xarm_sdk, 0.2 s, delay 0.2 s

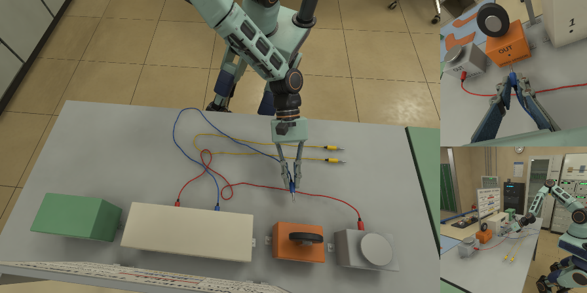R 485 367 86, 62 51 -60, 49 -84 -20, 13. Camera 769 321 754, -36 -26 -90, -54 84 -3
arm.set_servo_cartesian([484.6, 366.9, 85.7, -161.3, -50.5, 15.7])
arm.set_gripper_position(82)

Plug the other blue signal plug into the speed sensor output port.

arm.set_servo_cartesian([507.4, 397.4, 60.7, -160.6, -50.7, 10.6])
arm.set_gripper_position(1)
